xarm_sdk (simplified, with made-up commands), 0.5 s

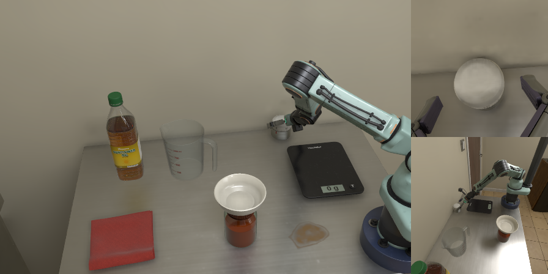R 177 -444 931, 14 -73 -67, -98 -19 0, 89. Camera 473 633 1765, -3 -78 -62, -99 9 -5
arm.set_servo_cartesian([177.2, -444.1, 930.9, -179.9, -48.0, -79.0])
arm.set_gripper_position(824)

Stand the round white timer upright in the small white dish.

arm.set_servo_cartesian([181.6, -464.0, 901.9, -179.8, -48.0, -79.0])
